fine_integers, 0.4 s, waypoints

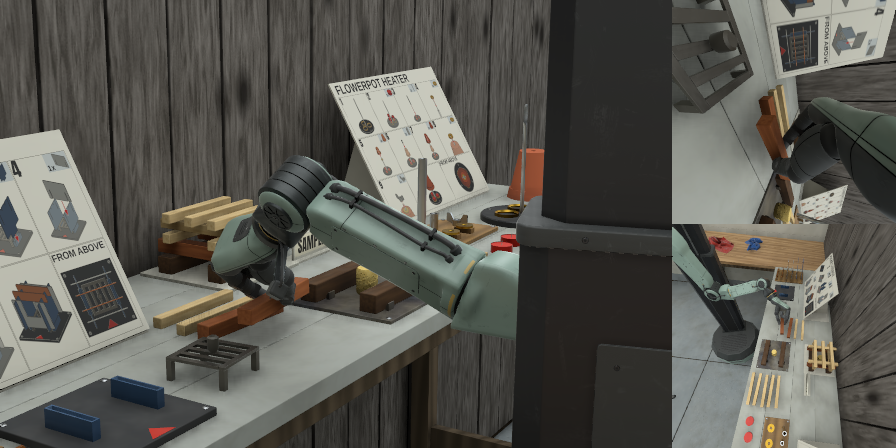R 340 515 55, 69 -13 -71, 19 98 0, 6, tips 19 37 148, 21 72 150, 8 52 82, -13 49 73. Base. Camera -994 29 488, 93 28 -23, 29 -96 0
33973,51533,5522,2193,23494,-916,557,1893,3736,14835,2112,7200,15005,811,5206,8175,-1333,4866,7280,0,0,0

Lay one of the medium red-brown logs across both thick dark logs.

37024,49920,8004,-1401,23556,550,0,2202,6234,13936,2520,4835,14069,814,5224,7646,-1335,4990,6880,11,0,-4
